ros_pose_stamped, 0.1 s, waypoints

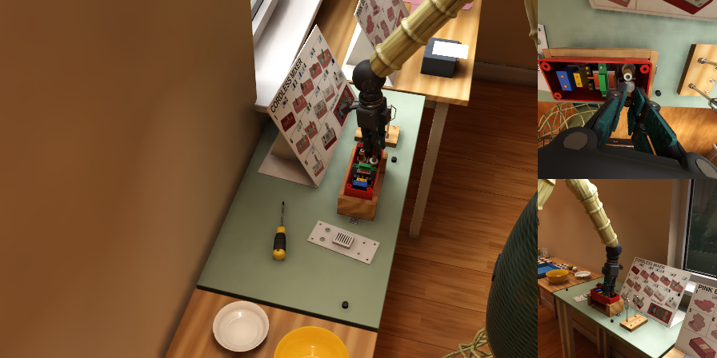R 585 -356 140, -16 2 -99, -13 -99 0, 13. Base. Camera 286 888 1393, 31 -60 -74, -91 -42 -4
pose: {position: {x: 0.5846, y: -0.3561, z: 0.1405}, orientation: {x: -0.995, y: 0.066, z: 0.079, w: 0.004}}
gripper: {position: 0.0133}
base: {forward: 0.0000, left: 0.0000, turn_left: 0.000}

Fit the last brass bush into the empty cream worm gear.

pose: {position: {x: 0.5815, y: -0.3561, z: 0.1397}, orientation: {x: -0.997, y: 0.066, z: 0.027, w: -0.002}}
gripper: {position: 0.0096}
